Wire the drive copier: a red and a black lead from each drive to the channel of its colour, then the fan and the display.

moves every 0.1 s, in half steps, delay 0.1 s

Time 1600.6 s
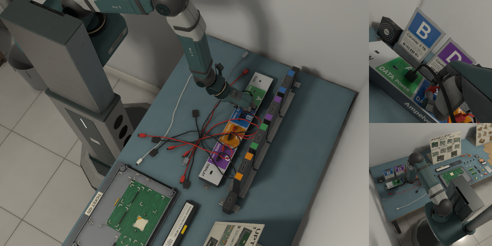C563 R530848434519598498589482457000t517535607i519554609m506545562e474716452

R498510501
R498512501
hold
hold
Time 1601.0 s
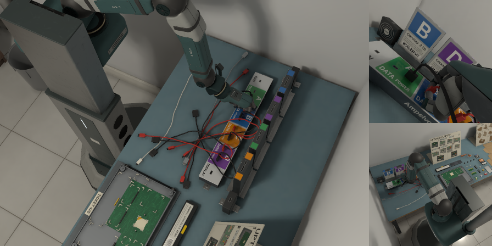C563 R530848434519598498588482457000t517535606i519554609m506545562e474716452

hold
R500508503
R500504503
R498500501
R500498500500500503500
R500496500501500504500
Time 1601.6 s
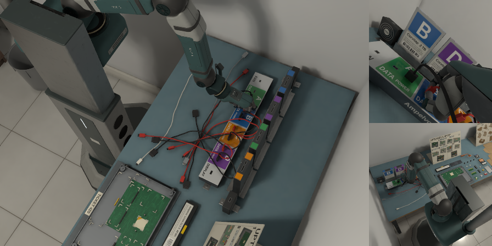C563 R530847434518598498589483457000t517536607i519554609m506545562e474715452

R499496498502500506500
R499498498502500506500
R500500500502500506500
R500502500
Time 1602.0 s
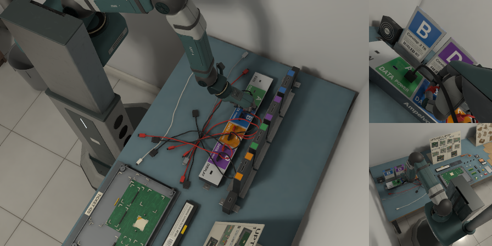C563 R530847434514599500589487457000t518536607i519554610m506545562e473714453

hold
hold
hold
Rt504527481i507475478
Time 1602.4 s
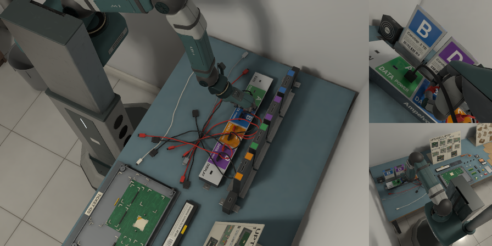C563 R530847434513599500589488457000t518536607i519554610m506545562e473714453

R500502500t504528479i507474476
R500504500
R500504500498498501500
R501504502
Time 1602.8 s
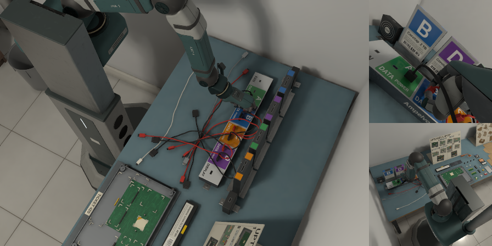C563 R530847434513599500590488457000t518536607i519554610m506545562e473714452

R501504502
R500506500
hold
R500508500
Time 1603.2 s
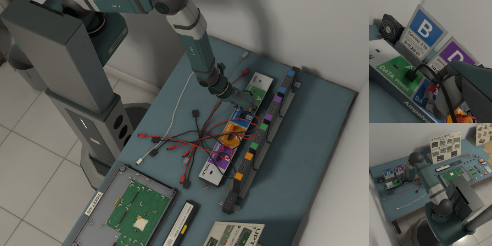C563 R530847434513599500590488458000t518536607i519554610m506545562e473714452

hold
hold
R501508502
R501510502
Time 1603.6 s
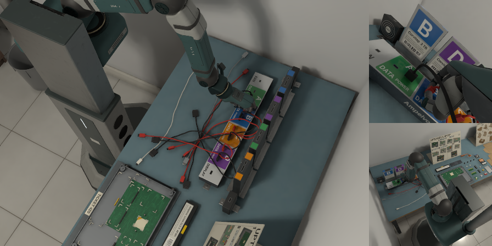C563 R530848434513599500590488458000t518536607i519554610m506545562e473714452

hold
R501512502498498501500
hold
R501512502
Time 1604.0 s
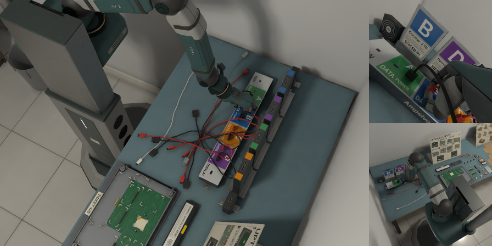C563 R530848434513599499590488458000t518536607i519554610m506545562e473715452

R501512502
R501514502
hold
R501514502
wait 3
R501516502
hold
R501518502
hold
R501518502
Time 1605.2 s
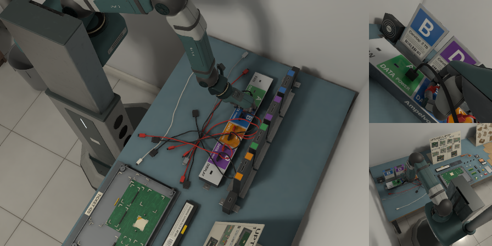C563 R530849434513599499590488458000t518536607i519554610m506545562e474716452

R501516502
hold
hold
hold
hold
